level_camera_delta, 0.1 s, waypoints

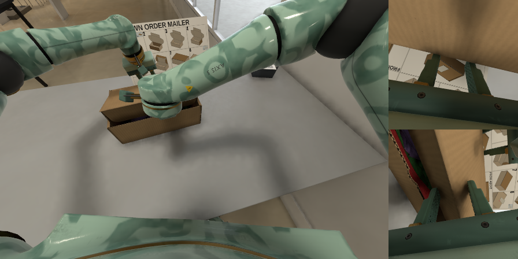R -107 315 338, -21 69 69, -20 -72 66, 46. L -198 361 503, 8 97 24, -96 13 -24, 41. Base. Head 3 56. Camera 475, 0 83 56, 100 0 0

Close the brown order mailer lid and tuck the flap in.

R500502501499501500499 L502502498499501501501 B500500500
